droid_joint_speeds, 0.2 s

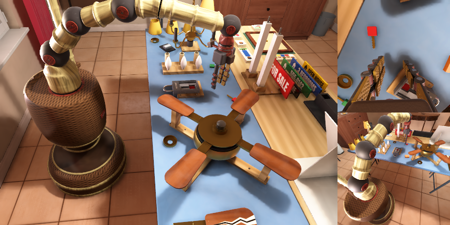R joints -2 42 19 40 0 78 42, 816 28 859, 0 0 -100, -64 -77 0, 44. Torso joints 15. Base. Camera 709 -886 1530, -10 71 -70, 99 15 2

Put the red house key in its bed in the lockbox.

[0.02, 0.27, -0.17, -0.26, 0.02, 0.13, 0.00, 0.66, 0.000, 0.000, 0.000, 0.00]
